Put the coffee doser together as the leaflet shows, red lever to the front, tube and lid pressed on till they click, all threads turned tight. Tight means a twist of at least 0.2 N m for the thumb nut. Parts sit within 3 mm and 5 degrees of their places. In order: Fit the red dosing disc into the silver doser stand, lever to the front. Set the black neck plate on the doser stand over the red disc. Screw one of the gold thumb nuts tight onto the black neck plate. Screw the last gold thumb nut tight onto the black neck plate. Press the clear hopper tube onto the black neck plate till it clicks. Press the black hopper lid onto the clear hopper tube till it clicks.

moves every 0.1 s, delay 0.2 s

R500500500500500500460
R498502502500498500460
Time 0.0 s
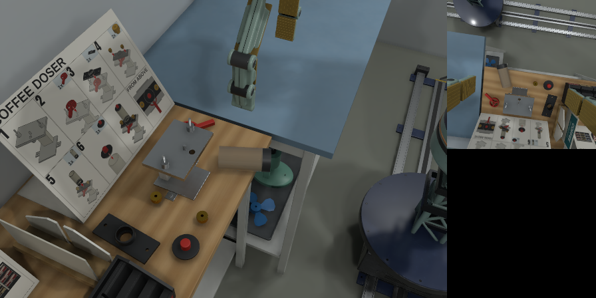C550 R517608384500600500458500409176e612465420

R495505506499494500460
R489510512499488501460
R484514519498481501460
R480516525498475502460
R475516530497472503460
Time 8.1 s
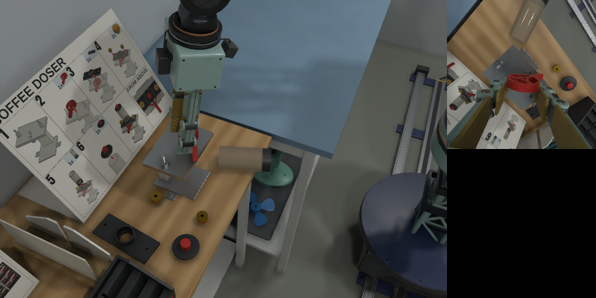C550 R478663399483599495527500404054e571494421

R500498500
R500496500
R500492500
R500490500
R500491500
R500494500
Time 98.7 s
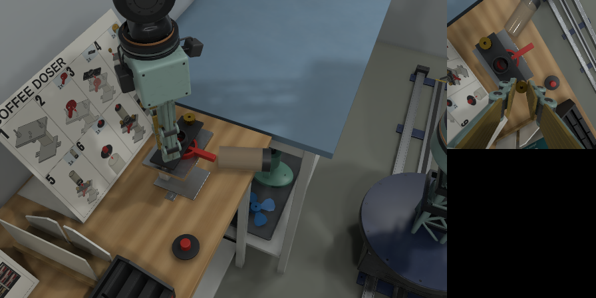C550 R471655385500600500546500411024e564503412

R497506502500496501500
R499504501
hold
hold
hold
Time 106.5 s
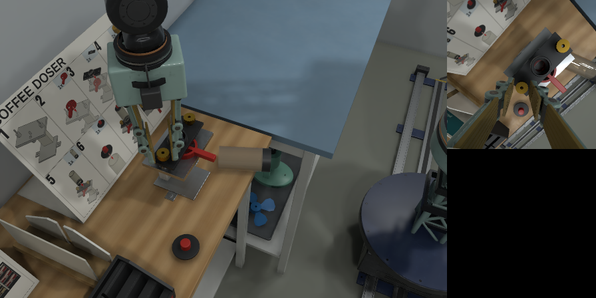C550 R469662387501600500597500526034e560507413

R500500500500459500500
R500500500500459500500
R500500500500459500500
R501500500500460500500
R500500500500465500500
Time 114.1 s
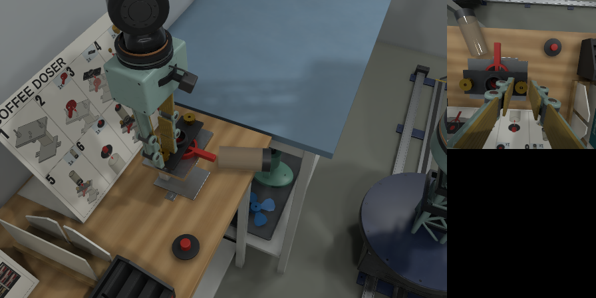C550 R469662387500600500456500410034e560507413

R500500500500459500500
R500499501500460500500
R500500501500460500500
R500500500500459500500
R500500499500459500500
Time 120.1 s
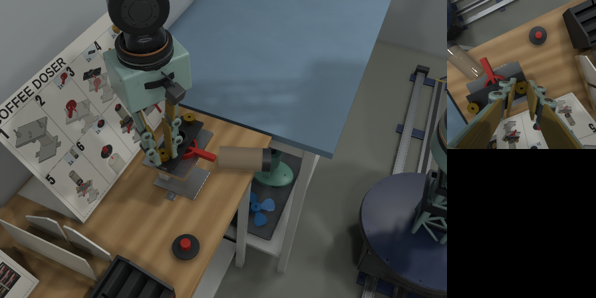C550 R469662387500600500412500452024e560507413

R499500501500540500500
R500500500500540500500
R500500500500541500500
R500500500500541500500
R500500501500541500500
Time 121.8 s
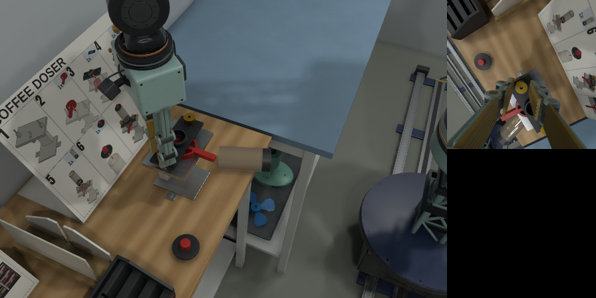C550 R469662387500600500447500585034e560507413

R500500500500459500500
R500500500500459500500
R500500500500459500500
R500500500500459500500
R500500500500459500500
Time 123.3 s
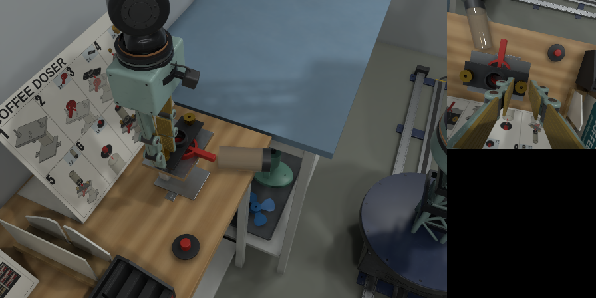C550 R469662387500600500471500404034e560507413

R500500500500459500500
R500500500500460500500
R500500500500460500500
R500500500500459500500
R500500500500459500500
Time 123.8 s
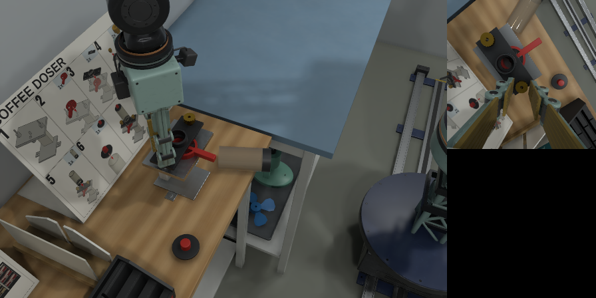C550 R469662387500600500545500411034e560507413

R500500500500459500500
R500500500500460500500
R500500500500459500500
R500500500500459500500
R500500500500459500500
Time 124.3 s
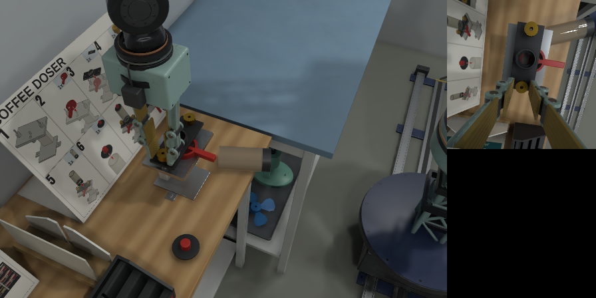C550 R469662387500600500594500466034e560507413

R500500500500460500500
R500500500500460500500
R500500500500459500500
R500500500500459500500
R500500500500460501500
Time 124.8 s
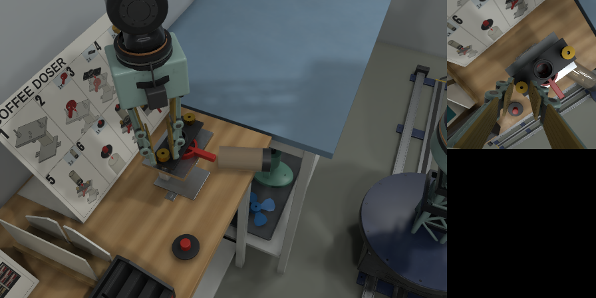C550 R469662387500600500592500540034e560507413

R500500500500459501500
R500500500500459500500
R500500500500460500500
R500500500500465500500
R500500500500480500500
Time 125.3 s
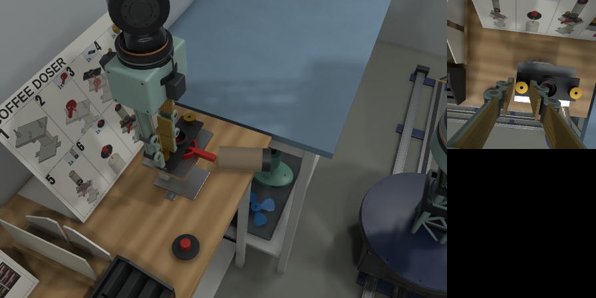C550 R469662387500600500538500593034e560507413

R500500500500493500500
hold
R500499500500501500481
hold
hold
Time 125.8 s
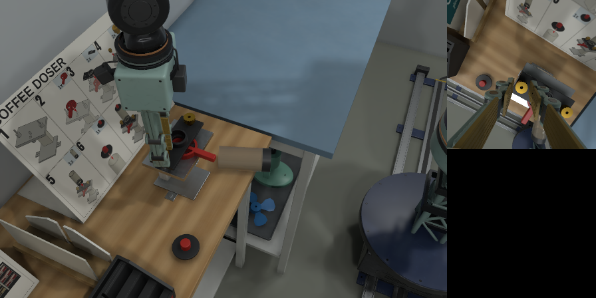C550 R469661387500600500505500600034e560507413

hold
R500500500
hold
R500500500500505500500
R500500500500520500500
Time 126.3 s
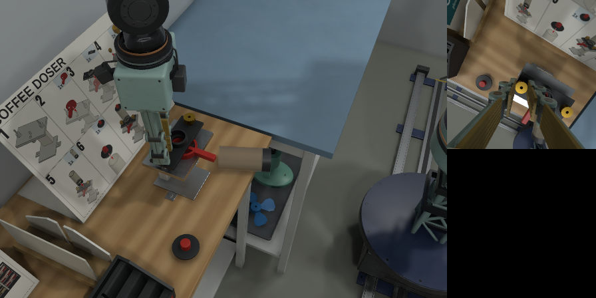C550 R469662387500600500506500600024e560507413

R500500500500534500500
R500500500500540500500
R500500500500541500500
R500500500500541500500
R500500500500540500500
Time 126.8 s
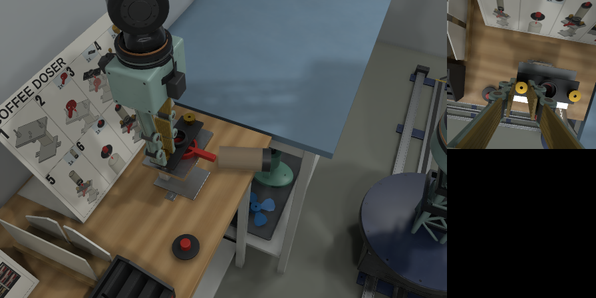C550 R469662387500600500546500589024e560507413

R500500500500540500500
R500500500500541500500
R500500500500541500500
R500500500500541500500
R500500500500541500500
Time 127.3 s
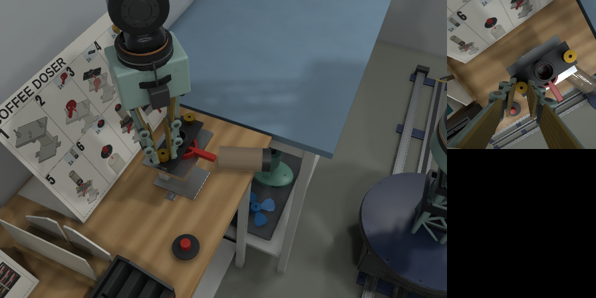C550 R469662387500600500595500532024e560507413

R500500500500541500500
R500500500500541500500
R499500500500540500500
R499500500500541500500
R499500500500541500500
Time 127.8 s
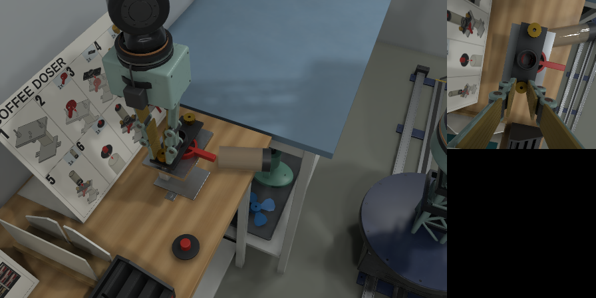C550 R469662387500600500591500458024e560507413

R499500500500540500500
R499500500500541500500
R499500500500541501500
R499500500500541501500
R499500500500541500500
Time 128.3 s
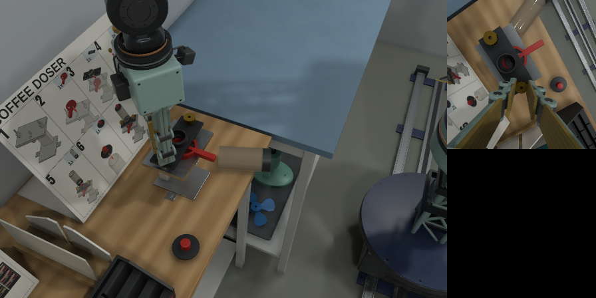C550 R469662387501600500536500407024e560507413

R499500500500541500500
R499500500500541500500
R499500500500540501500
R499500500500540500500
R499500500500541500500
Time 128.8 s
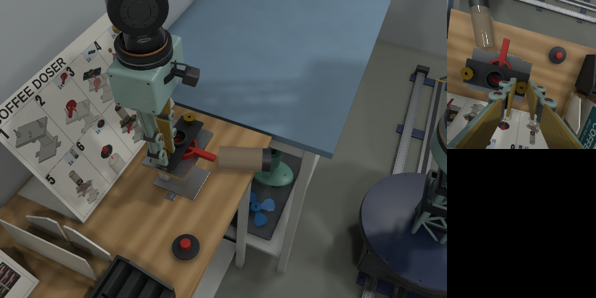C550 R469662387500600500462500408024e560507413

R499500500500541500500
R499500501500541500500
R499500501500541501500
R500500500500540501500
R500500500500540500500
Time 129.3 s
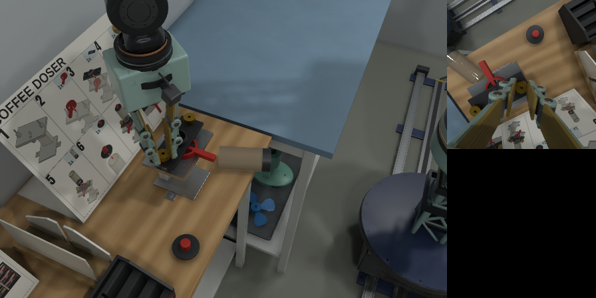C550 R469662387501600500409501459024e560507413

R500500500500541500500
R500500501500541500500
R500500501500541500500
R500500501500541500500
R500500500500541500500
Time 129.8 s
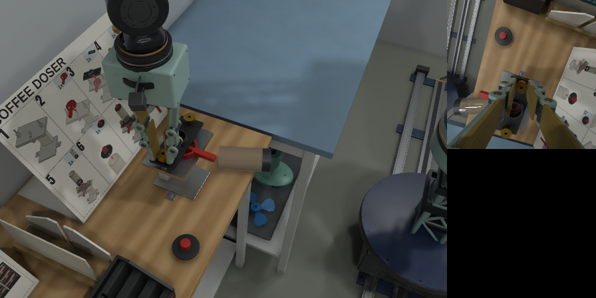C550 R469662387500600500406500533024e560507413

R500500500500541500500
R500500500500533500510
R500500500500517500500
hold
R500500500
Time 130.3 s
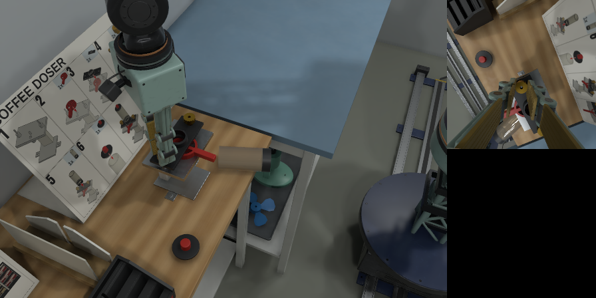C550 R469662387500600500451500587026e560507413

hold
hold
R500500500500483500500
R500500500500466500500
R500500500500459500500
R500500500500459500500
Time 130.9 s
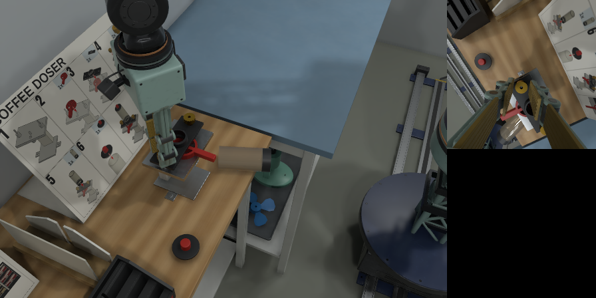C550 R469662387500600500447500585034e560507413

R500500500500459500500
R500500500500459500500
R500500500500460500500
R500500500500460500500
R500500500500459500500
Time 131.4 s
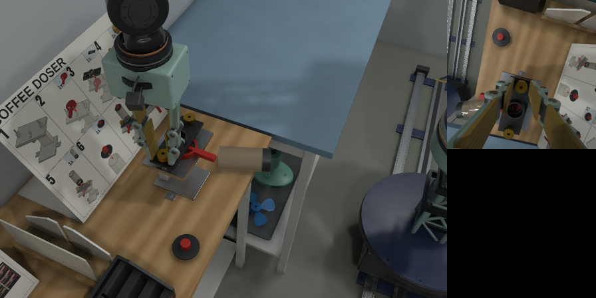C550 R469662387500600500403500524034e560507413

R500500500500459500500
R500500500500459500500
R500500500500459500500
R500500500500460500500
R500500500500460500500
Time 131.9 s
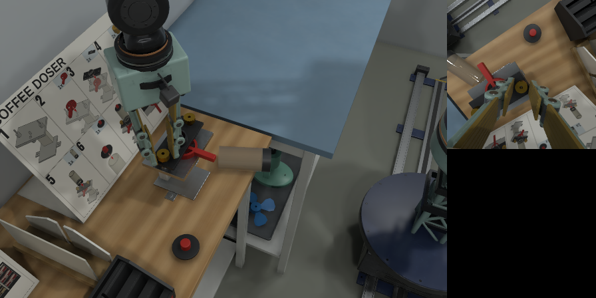C550 R469662387500600500413500451034e560507413

R500500500500459500500
R500500500500459500500
R500500500500459500500
R500500500500459500500
R500500500500460500500
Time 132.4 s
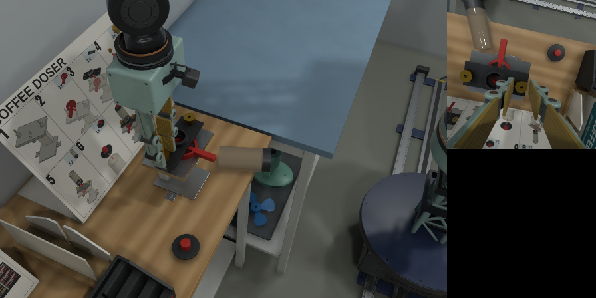C550 R469662387500600500471500404034e560507413

R500500500500460500500
R500500500500459500500
R500500501500459500500
R500500501500460500500
R500500500500460500500
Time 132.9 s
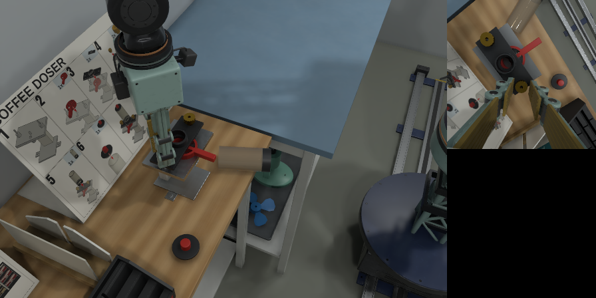C550 R469662387500600500545500411034e560507413

R500500499500459500500
R500500500500459500500
R500500500500459500500
R500500500500459500500
R500500500500460500500
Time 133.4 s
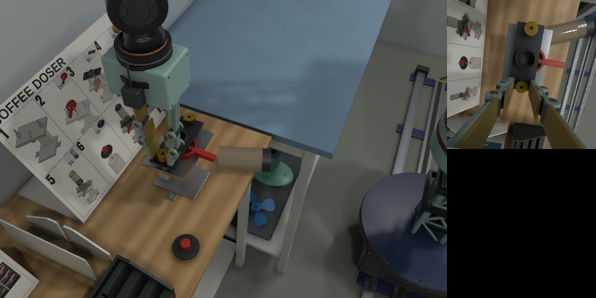C550 R469662387500600500594500466034e560507413

R500500500500460501500
R500500500500459501500
R500499500500459500500
R500500500500460500500
R500500500500460500500
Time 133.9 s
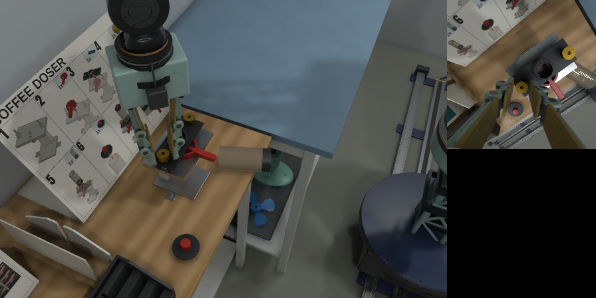C550 R469662387500600500591500541034e560507413

R500500500500459500500
R500500500500459500500
R500500500500459500500
R500500500500465500500
R500500500500480500500
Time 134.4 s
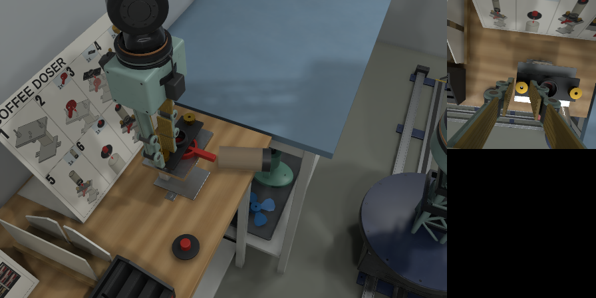C550 R469662387500600500538500593034e560507413

R500500500500494500500
hold
R500500500500500500481
hold
hold
hold
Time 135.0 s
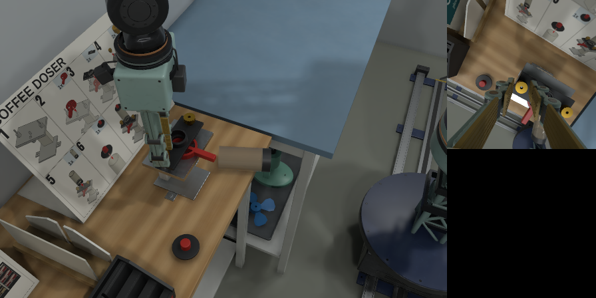C550 R469662387500600500505500600034e560507413

hold
hold
R500500500500506500500
R500500500500521500500
R500500500500535500500
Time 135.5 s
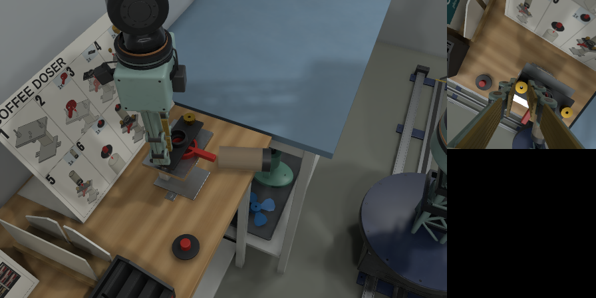C550 R469662387500600500505500600024e560507413

R500500500500541500500
R500500500500542500500
R500500500500542500500
R500500500500541500500
R500500500500541500500
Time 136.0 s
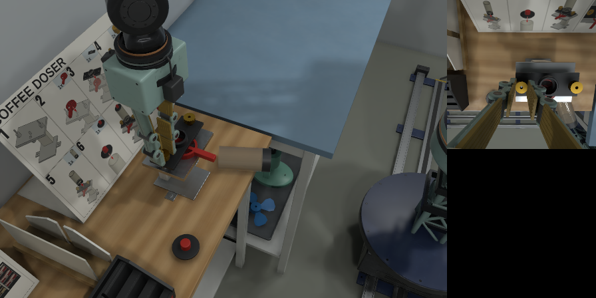C550 R469662387500600500560500580024e560507413

R500500500500542500500
R500500500500541500500
R500500500500541500500
R500500500500542500500
R500500500500542500500
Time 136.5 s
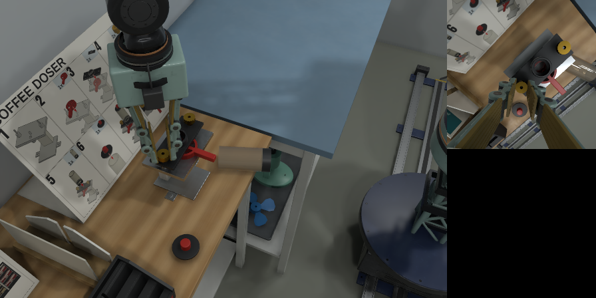C550 R469662387500600500599500515024e560507413

R500500500500542500500
R499500500500541500500
R499500500500541500500
R499500500500542500500
R499500500500542500500
